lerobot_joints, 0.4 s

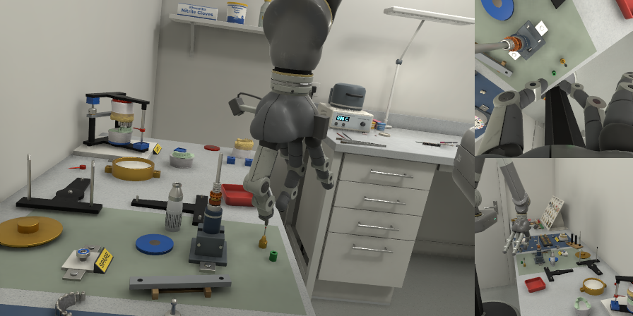R joints 10 19 2 140 -20 26 108, 392 -68 963, -2 -8 -100, -34 -94 8, 22, tips 0 -24 176, 30 122 159, 0 21 179, -30 122 159. Torso joints 852. Camera 293 502 1181, 28 -92 -26, -94 -32 13
{"j1.pos": 9.6, "j2.pos": 18.8, "j3.pos": 1.8, "j4.pos": 139.9, "j5.pos": -20.1, "j6.pos": 26.0, "j7.pos": 107.9, "grip.pos": 14, "thumb_x.pos": 0.0, "thumb_y.pos": -23.8, "thumb_z.pos": 175.6, "index_x.pos": 30.3, "index_y.pos": 122.4, "index_z.pos": 159.1, "middle_x.pos": 0.0, "middle_y.pos": 21.5, "middle_z.pos": 178.6, "ring_x.pos": -30.3, "ring_y.pos": 122.4, "ring_z.pos": 159.2, "t1.pos": 851.8}

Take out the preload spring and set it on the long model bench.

{"j1.pos": 8.3, "j2.pos": 12.2, "j3.pos": 4.6, "j4.pos": 129.4, "j5.pos": -20.4, "j6.pos": 46.6, "j7.pos": 100.2, "grip.pos": 14, "thumb_x.pos": 0.0, "thumb_y.pos": -24.3, "thumb_z.pos": 175.7, "index_x.pos": 30.3, "index_y.pos": 125.4, "index_z.pos": 156.2, "middle_x.pos": 0.0, "middle_y.pos": 22.0, "middle_z.pos": 178.6, "ring_x.pos": -30.3, "ring_y.pos": 124.9, "ring_z.pos": 156.6, "t1.pos": 851.7}
